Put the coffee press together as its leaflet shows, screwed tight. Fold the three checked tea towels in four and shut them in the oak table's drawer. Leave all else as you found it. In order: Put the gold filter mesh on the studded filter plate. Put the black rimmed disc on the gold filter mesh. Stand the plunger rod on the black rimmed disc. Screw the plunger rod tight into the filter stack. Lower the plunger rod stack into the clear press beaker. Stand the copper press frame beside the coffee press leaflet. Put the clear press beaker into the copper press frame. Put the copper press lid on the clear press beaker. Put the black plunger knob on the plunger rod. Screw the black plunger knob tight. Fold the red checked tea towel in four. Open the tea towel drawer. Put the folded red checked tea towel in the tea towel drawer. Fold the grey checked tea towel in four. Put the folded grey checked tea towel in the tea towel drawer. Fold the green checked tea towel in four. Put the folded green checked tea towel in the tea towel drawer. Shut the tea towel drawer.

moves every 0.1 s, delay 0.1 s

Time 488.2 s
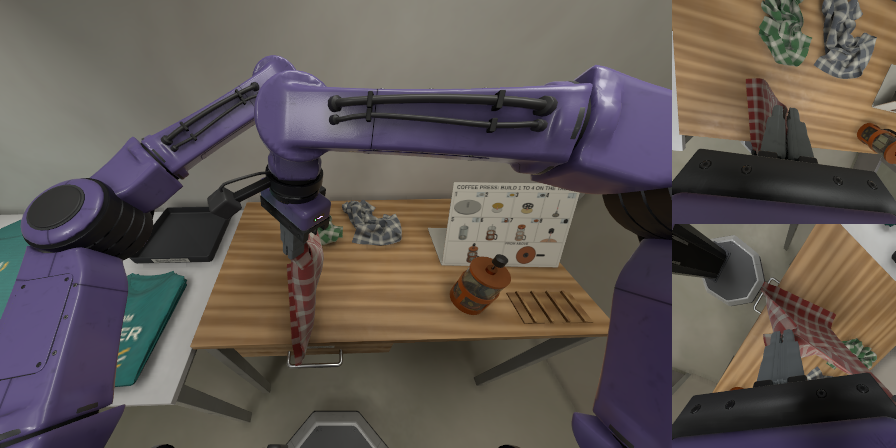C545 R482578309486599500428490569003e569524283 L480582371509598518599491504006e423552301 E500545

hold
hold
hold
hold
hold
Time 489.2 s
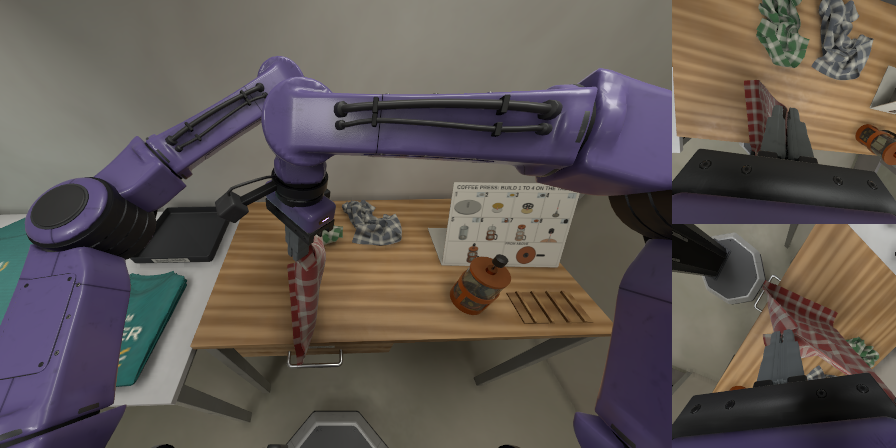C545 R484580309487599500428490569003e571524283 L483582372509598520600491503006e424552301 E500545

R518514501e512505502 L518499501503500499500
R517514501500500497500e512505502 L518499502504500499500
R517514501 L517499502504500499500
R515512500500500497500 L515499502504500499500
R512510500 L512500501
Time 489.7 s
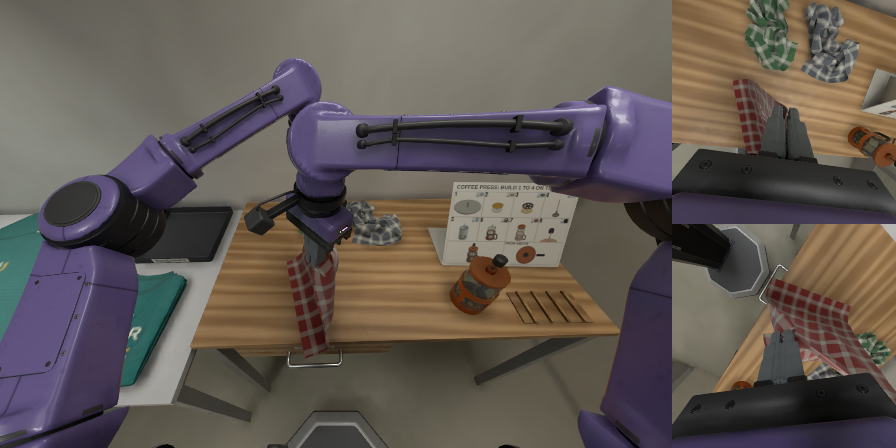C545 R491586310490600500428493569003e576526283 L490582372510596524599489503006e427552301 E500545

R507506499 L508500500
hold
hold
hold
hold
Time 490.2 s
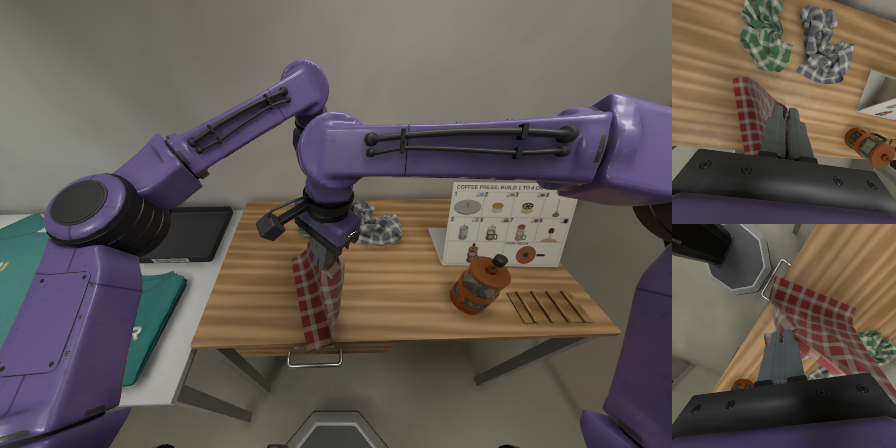C545 R494588310492600500427494568003e578526283 L493581372511596526599488503006e429551301 E500545

hold
hold
hold
R499494497 L500501499
R498487495 L501502496
R498476491 L502503492500499500500e495503500
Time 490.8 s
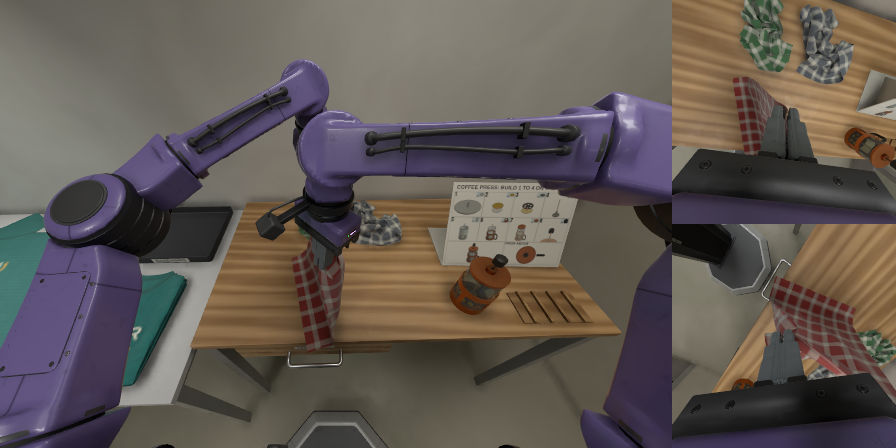C545 R494587310492600500427494568003e578526283 L493582372511596526599488503006e429551301 E500545

R498471489 L504504489
R500473489e501492491 L507505489
R502481492 L509506491
R504491495500500499500 L512508494500500500500
R507498497 L513509496
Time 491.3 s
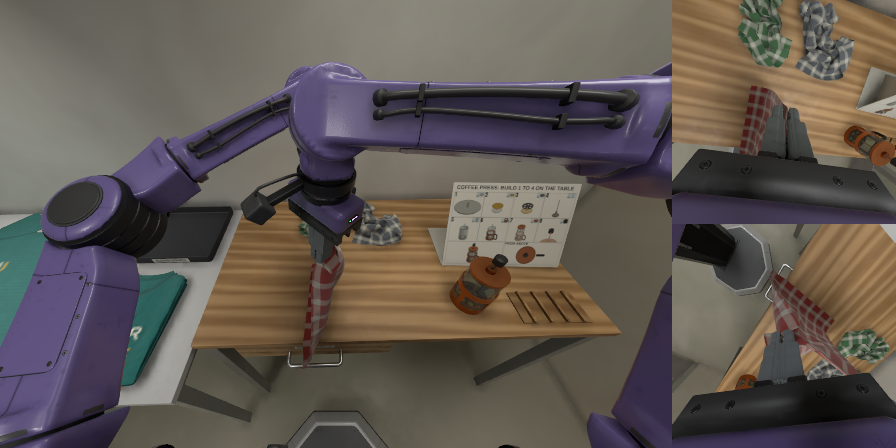C545 R494576306491600500427494568003e578523279 L496583368510596526599488504006e428552302 E500545

R509502497500500498500 L515510497
R511505497 L515510496
R513508496500500498500 L517510496
R514511496 L517510496
R513512497500500498500 L515509498
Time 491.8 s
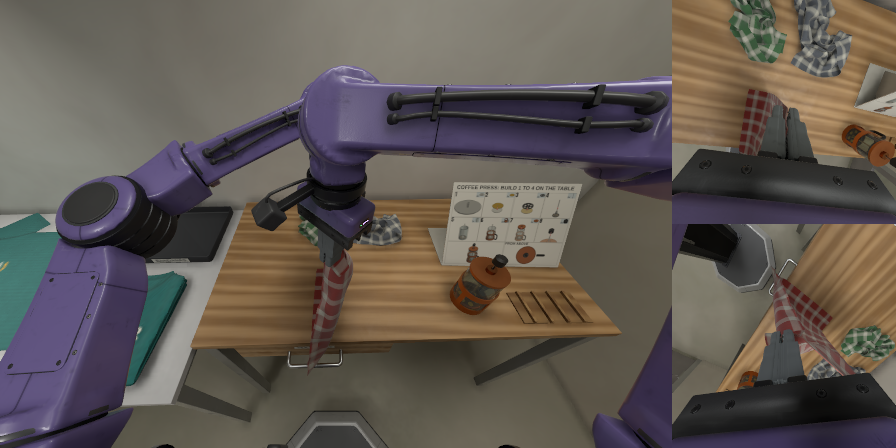C545 R498578304494600500427495568003e581522277 L502587366510596526599488503006e431552302 E500545

R510511497 L512508498
R506508498
hold
L500501500
hold
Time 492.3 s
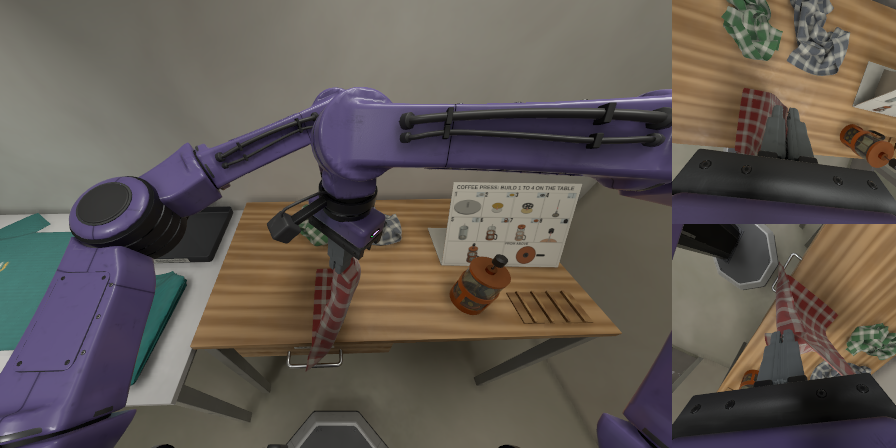C545 R502581304495600500427496568003e584523276 L506589366510596526599488504006e434553303 E500545

hold
hold
hold
hold
hold
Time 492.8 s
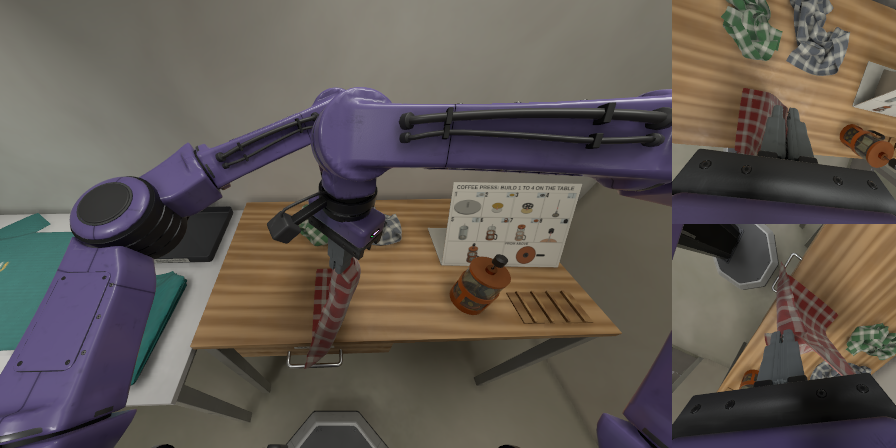C545 R501581304495600500427496568003e584523276 L506589366510596526599488504006e434553303 E500545

R502502505e502505504 L501502505501500499500
R506505511 L504503510
R511509519 L508507518503500498500
R516512523500500499500 L511509523504500498500
R518515521500500498500 L512513522505499497500e513513505
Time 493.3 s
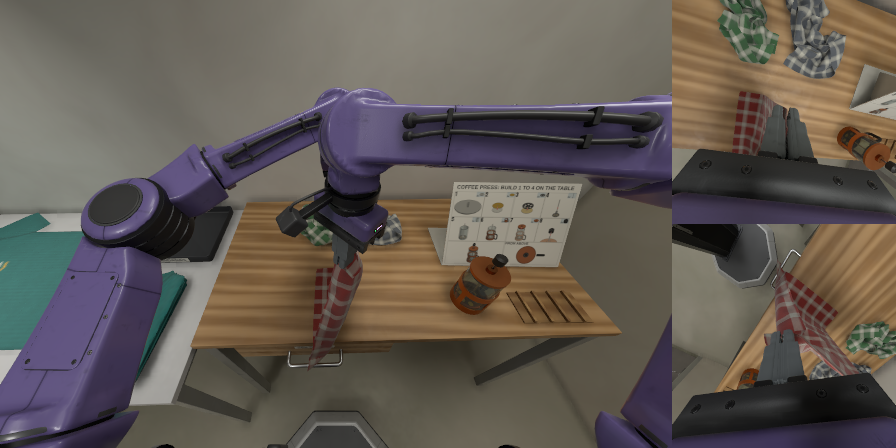C545 R504582308495600500427497568003e585524278 L508590370512595528599487503006e436554303 E500545

R518516516501500498500 L513514517504499497500
R518518510502500498500 L514516511504499496500
R519519507503500498500e516510501 L515517507504500496500
R521521504504500498500 L518520504504500496500
R523522502504500499500 L522522502504500496500
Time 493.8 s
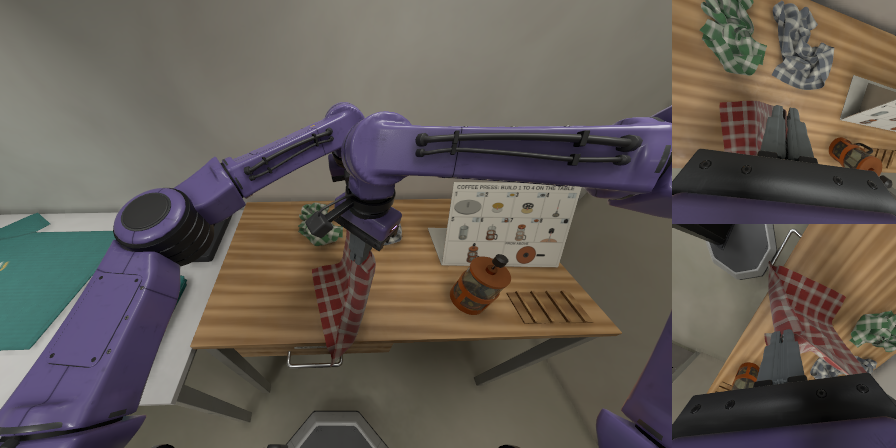C545 R512589314497600502427497568003e589528279 L514596376516593533598482503006e441559305 E500545

R525524500504500499500 L524525500503499496500
R526524498503500499500 L525525498503499496500
R522521497503500498500 L522522496503499497500
R516516496e515509497 L517517496
R509509497e509506499 L509510498501500498500
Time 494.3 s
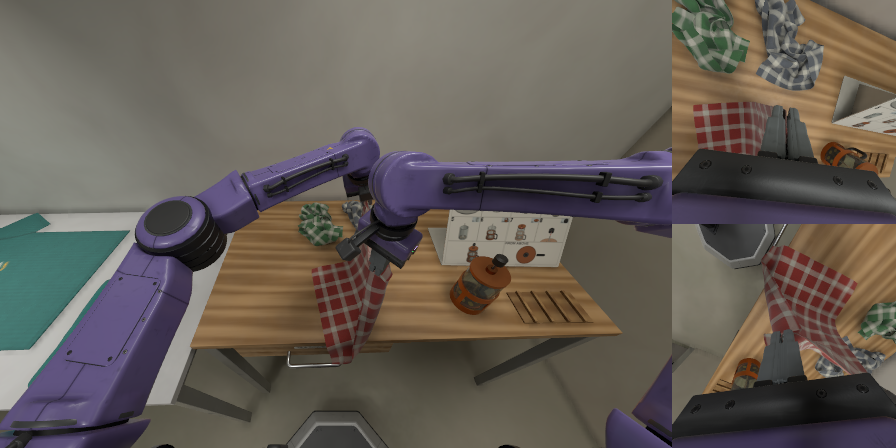C545 R522599314499600508427494568003e598532277 L523606376520590538597477504006e444563305 E500545

L503505499
hold
R499501500
hold
hold
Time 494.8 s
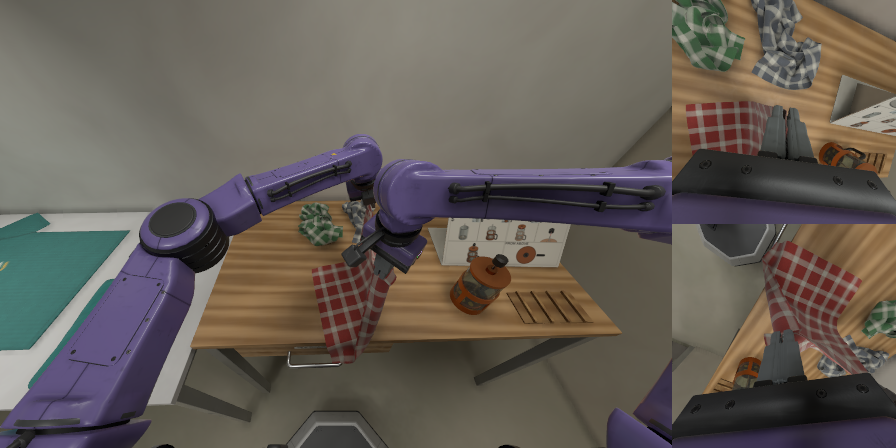C545 R524600313500600508427494568003e601534277 L525608375522590538597475503006e445564305 E500545

hold
hold
hold
R499498500 L498498500
R497494500 L496494500500500501500
R494488499500500501500 L493488499499500502500e498497499
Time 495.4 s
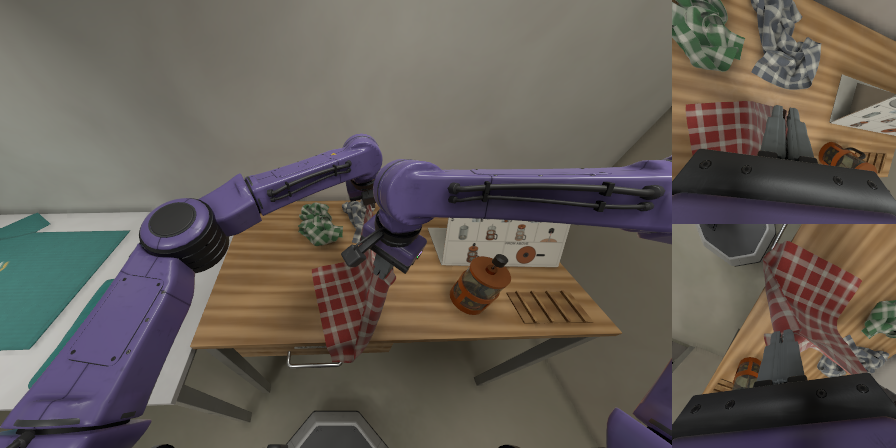C545 R523600313500600508427494568003e600534277 L525608375522590538597475503006e445564305 E500545

R490482498499500502500 L489482498498501502500
R486475498498500502500 L485476498496501502500
R482470499497500502500 L481471499496501503500
R478467499497500502500e484488501 L477467499495501503500
R476466499497500503500e482489502 L474466498495501504500
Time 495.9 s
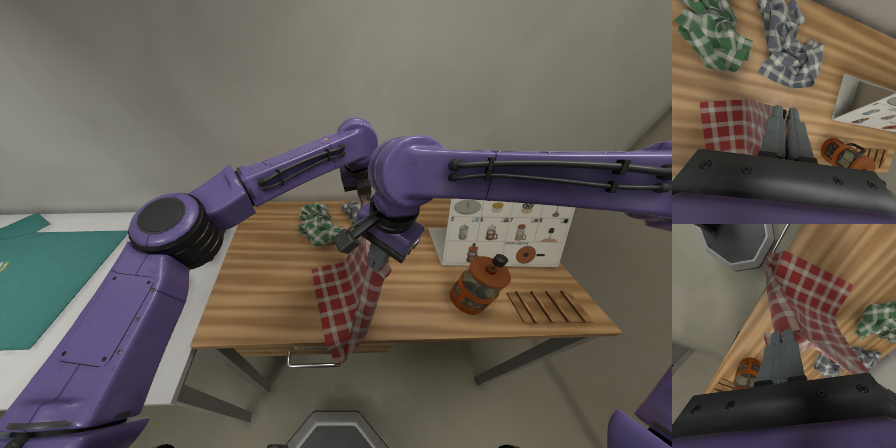C545 R519592313497600506427494568003e597530276 L520599375520592535598478503006e443561305 E500545

R474466498497500503500e481489502 L471466498495501504500
R473466499497500503500e478488501 L470467499495501504500
R472467499497500503500e476489501 L469468500495501504500
R470469499497500503500e475490502 L468469500495501504500
R468470500498500505500 L467470500495501503500
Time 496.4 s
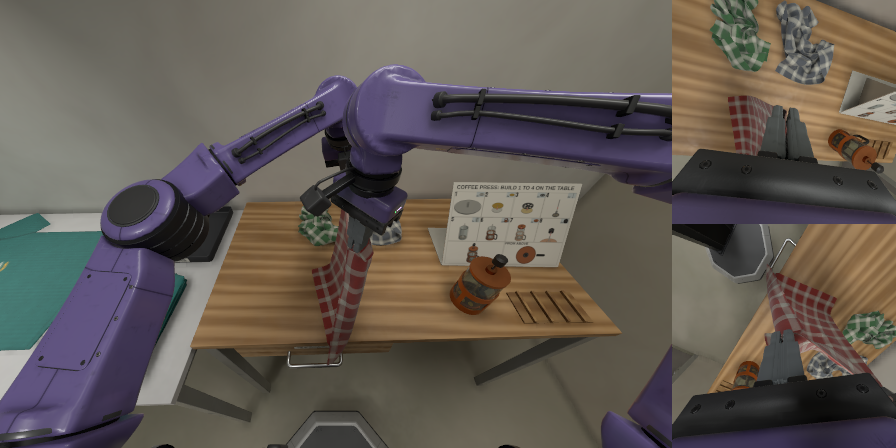C545 R508577312493600502427494569003e588525277 L508584374515595528599484503006e441554303 E500545

R467470501499499506500 L465470500495500502500
R465470501500499507500 L464470501495500501500
R464470501500500507500e475494503 L462470502496500500500
R461472502500500508500e473496504 L461472502496501500500
R461475502500500508500e473498505 L459475502496501500500
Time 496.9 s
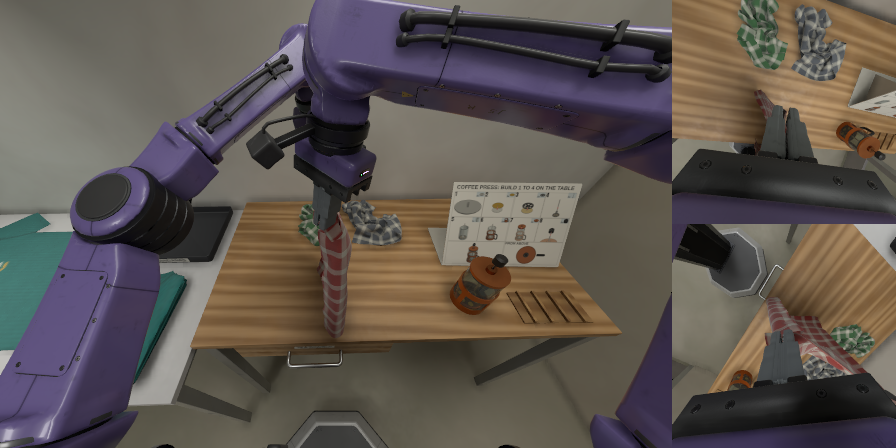C545 R494563313485599500428489568003e577521277 L493571375513597521599486503006e439548301 E500545

R459481502500500508500e472499505 L458481502495501500500
R459486502500500508500e472501505 L457486503495500500500
R458493502500500508500e474502505 L457492502496500499500
R458497502501501508500e476504505 L457497501497500498500
R457500501502501509500 L456500501497501497500
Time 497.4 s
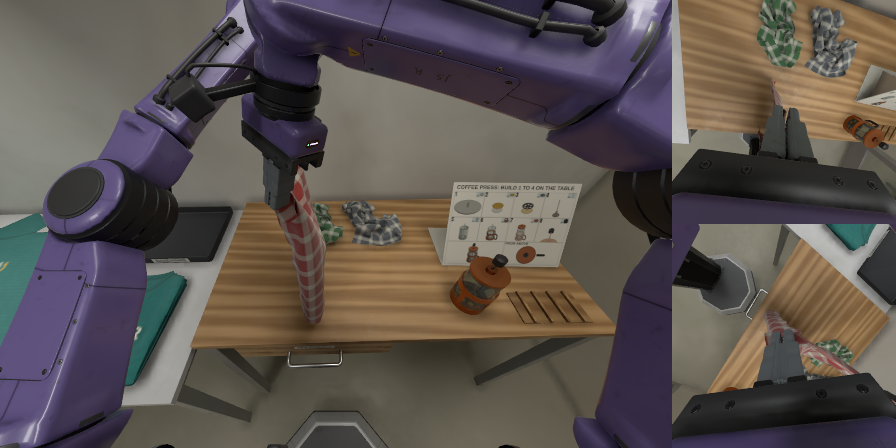C545 R476554314474597499429482568003e564521279 L475562376514598515599485503006e435545299 E500545

R456501500502501509500 L456502500497501496500
R456501500502501509500 L454502500497501495500
R456501500502501509500 L455501499497501495500e478506498
R457501500502501509500 L456501499497500496500e483506499
R460501499502500508500 L459501499497500496500
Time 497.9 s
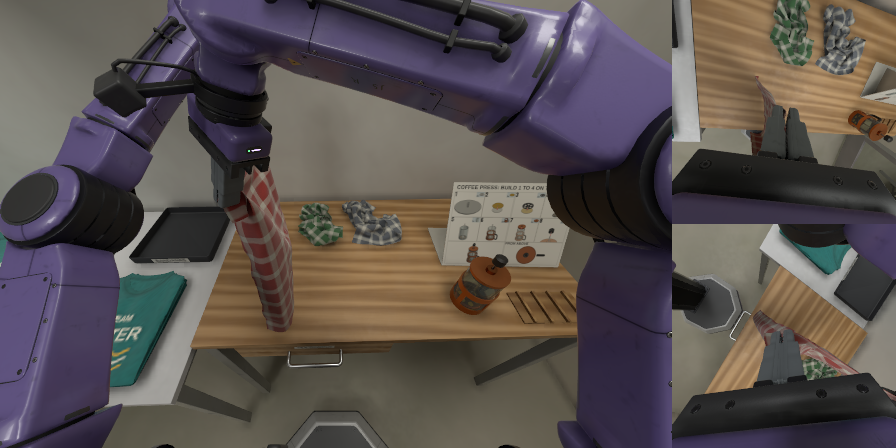C545 R458554314463593502433472569003e553522281 L456562376520597510598479503006e423547298 E500545

R465501499501500507500 L465501499497500497500
R471501499501500506500e483506502 L470501499498501497500
R479501499501501505500e488505503 L479501499
R486501499 L485501500499500499500
R493501500 L493501500
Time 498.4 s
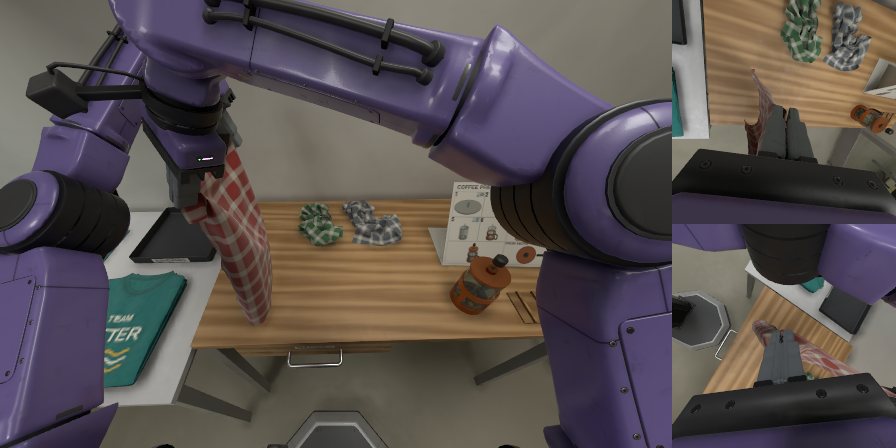C545 R443554314454589504436465569003e544525281 L441562376525597507597475503006e419548298 E500545

hold
hold
hold
hold
hold
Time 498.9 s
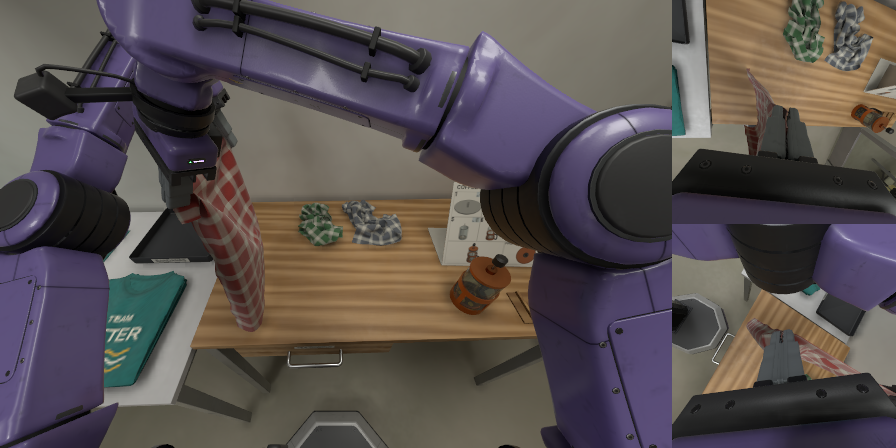C545 R441554314453588504437464569003e542526281 L438562376525597506597474503006e419548298 E500545

R501505500 L501504500
R502509500 L502508500501500501500
R504517500500499499500 L505514501501500502500
R505523500499499498500 L507518501501500503500
R508526500499499497500 L510521501501500503500
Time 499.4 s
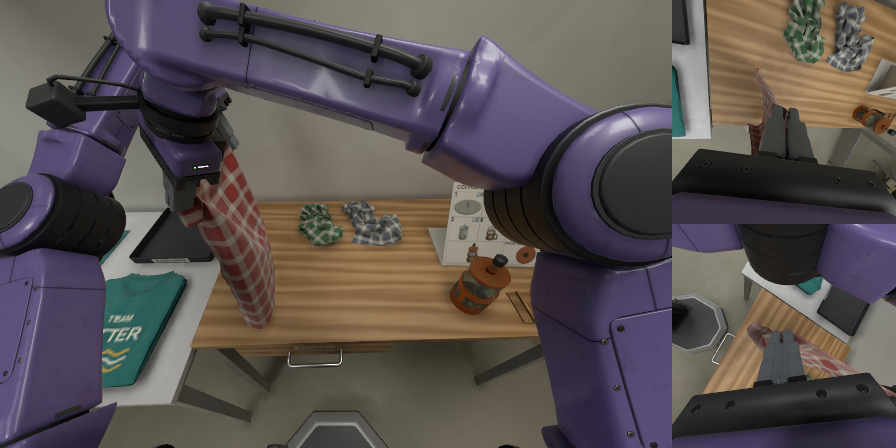C545 R441557314453588504437464569003e543526282 L439564376524597507597475503006e417549298 E500545

R511525500499499496500 L513521500501500503500
R514520499499499495500 L517518499501500503500
R517516497498499494500 L521514498502500503500
R521512495498499494500e512500503 L524510496503500504500
R525510494498499494500 L527509495503499504500e499506502
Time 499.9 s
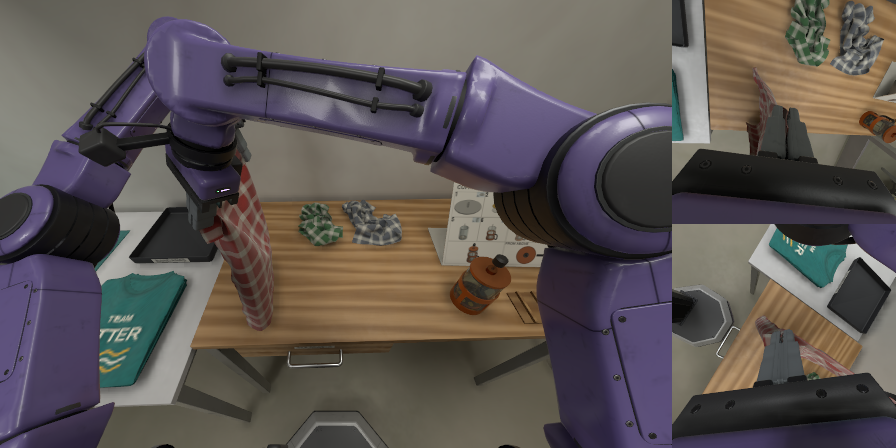C545 R446566314459591502434469568003e547526283 L445572376520598508598480503006e413553297 E500545

R527509494498499494500 L530508494503499504500
R529508494498499493500 L532508495502499503500
R528509495499499493500 L531508495503500503500
R527509495499499492500 L529509496503500503500
R526509495500500492500 L528509496503500503500
